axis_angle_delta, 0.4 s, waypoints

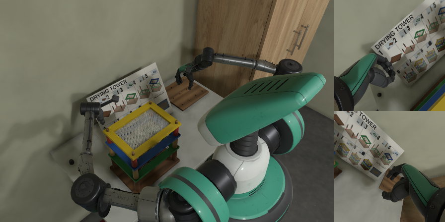R 510 -303 265, -4 1 -100, 100 2 -4, 46, tips 15 16 125, 24 77 125, 6 77 125, -10 41 66, -22 39 60. L 635 104 214, -4 -16 -99, -96 29 -1, 13, tips 15 -33 124, 24 -63 125, 6 -60 125, -10 -42 57, -22 -42 51. Base. Camera -162 498 1139, 49 -50 -71, -70 -71 2

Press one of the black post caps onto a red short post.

right position: 0.0 0.0 0.0; gripper: 4.6; thumb: 0.0 -0.1 -0.1; index: 0.0 0.0 0.0; middle: 0.0 0.0 0.0; ring: 0.0 0.0 0.0; little: 0.0 -0.1 0.0
left position: -4.2 -6.7 6.5; rotation: 0.00 0.05 -1.00 7.6; gripper: 0.0; thumb: 0.2 -1.3 -0.4; index: -0.1 0.7 -0.2; middle: 0.0 0.5 -0.2; ring: 0.0 0.0 0.0; little: 0.0 0.0 0.0
base: 0.0 0.0 0.0
